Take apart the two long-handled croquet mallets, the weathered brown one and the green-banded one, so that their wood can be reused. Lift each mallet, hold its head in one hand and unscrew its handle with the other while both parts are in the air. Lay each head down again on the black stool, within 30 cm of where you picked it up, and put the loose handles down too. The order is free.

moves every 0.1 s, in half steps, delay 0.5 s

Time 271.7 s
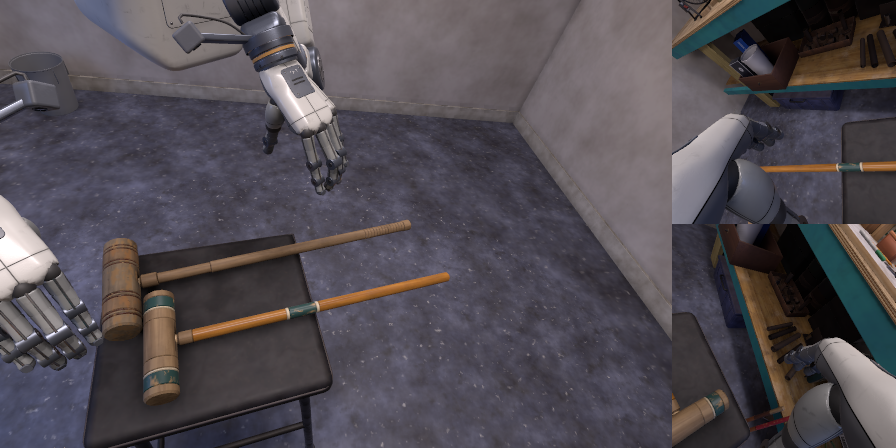C547 R438593301500600501575500434096t515488623i521606624m504606625r487607622l472604602e363552352 L496585357501600500425500566096t515512623i521394624m504394625r487393622l472396602e493580423

hold
R500504500 L500504500
R500514500e500512500 L500512500e500512500
R500526500e500528500 L500526500e501526498
R500536500e500538500 L500538500e501538498
R500546500e500544500 L500546500e499544502
R500552500e499544502 L500552500e498546506
R500548500e499544502 L500548500e498544504
R500542500e500542500 L500542500e500542500
R500542500e500542500 L500542500e500542500
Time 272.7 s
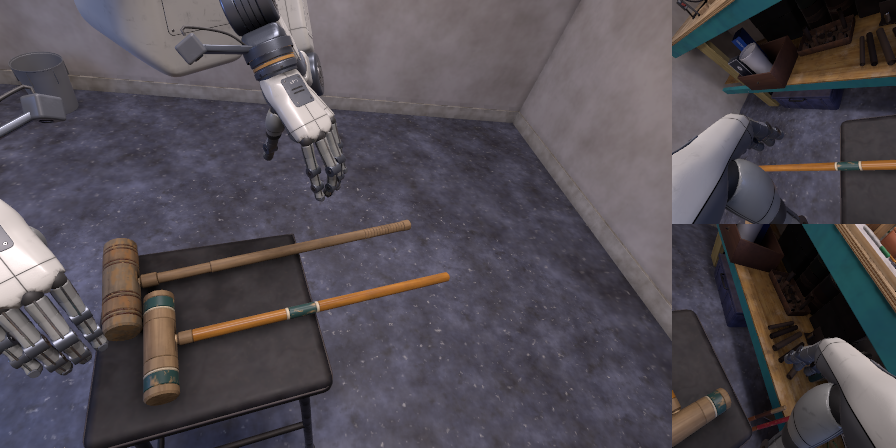C547 R438597301500600501575501434096t515488623i521606624m504606625r487607622l472604602e363555352 L496589357501600500425500566096t515512623i521394624m504394625r487393622l472396602e493583423

R500542500e500542500 L500542500e500542500
R500540500e500542500 L500540500e500540500
R500540500e500542500 L500540500e500540500
R500540500e500540500 L500540500e500540500
R500540500e500540500 L500540500e500540500
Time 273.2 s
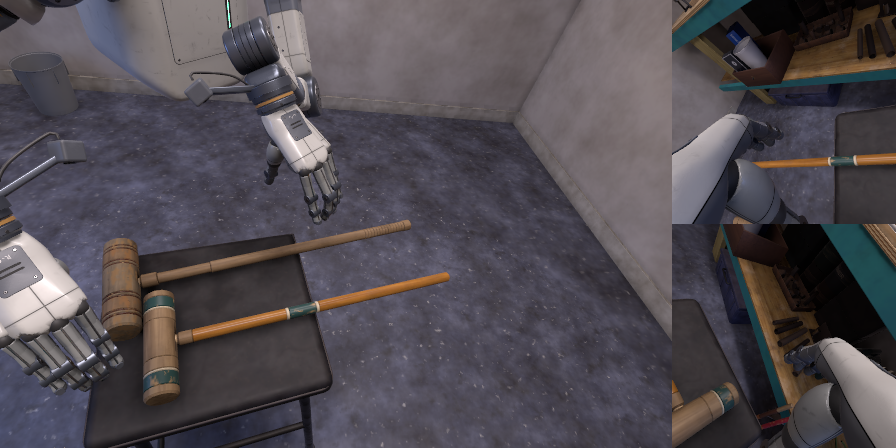C547 R438610301500600501575500434096t515488623i521606624m504606625r487607622l472604602e363566352 L496602357501600500425500566096t515512623i521394624m504394625r487393622l472396602e493594424

R500540500e500540500 L500540500e500540500
R500540500e500540500 L500540500e501540498
R500540500e500540500 L500540500e501540498
R500536500e500538500 L500536500e501540498
R500530500e501538498 L500530500e501538494
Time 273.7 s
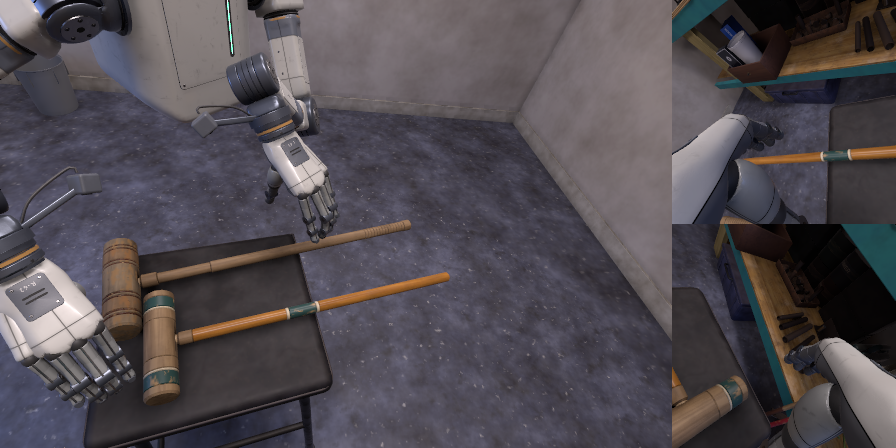C547 R438621301500600501575501434096t515488623i521606624m504606625r487607622l472604602e363578352 L496613357501600500425500566096t515512623i521394624m504394625r487393622l472396602e493606424

R500518500e499528497 L500518500e501526492
R500506500
R500502500
L500502500
hold
